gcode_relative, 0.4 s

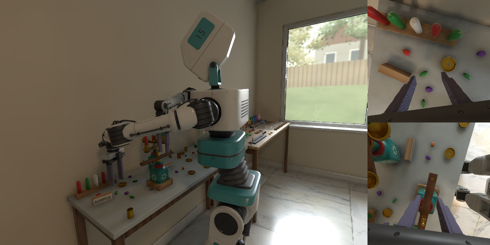R 388 1 196, 1 -1 -100, -99 12 -1, 42. L 569 203 68, -1 0 -100, 19 -98 0, 67. Base. Camera -227 881 528, 47 -87 -16, -88 -47 -4

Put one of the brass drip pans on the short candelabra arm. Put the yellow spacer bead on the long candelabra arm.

T1 G91 G1 X-6.0 Y-95.4 Z9.8 A-1.8 B0.2 C8.2 S42.4
T2 G91 G1 X23.7 Y-50.3 Z-20.0 A0.0 B-0.1 C1.4 S66.8
